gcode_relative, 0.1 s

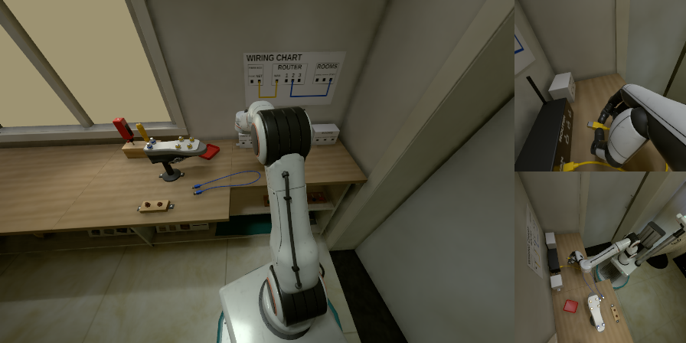R 647 -327 878, 46 -45 -76, -75 -66 -6, 1, tips 24 50 155, 26 80 157, 9 64 89, -15 61 79, -31 60 72. Base. Camera 15 121 1424, 64 -30 -71, -42 -91 0

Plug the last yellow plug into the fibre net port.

G91 G1 X6.8 Y23.5 Z-1.1 A-0.4 B0.8 C3.5 S0.0
M100 (thumb) 0.9 1.1 -0.9
M100 (index) 0.6 -2.0 -0.9
